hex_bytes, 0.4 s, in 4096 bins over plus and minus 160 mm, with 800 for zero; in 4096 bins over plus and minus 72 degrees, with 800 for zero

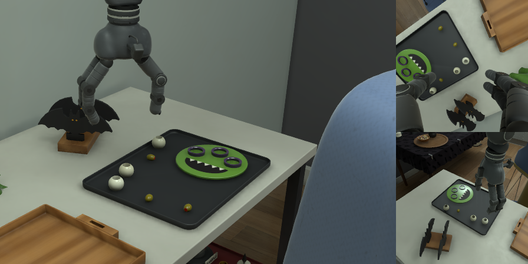R -122 493 1163, 0 100 0, -92 0 -39, 109, tips 0 -70 177, 15 61 178, -15 61 178. Camera 670, 2 42 91, 100 -6 0

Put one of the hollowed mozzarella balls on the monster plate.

73576CA638018038227BE80088780280074C80280074C802
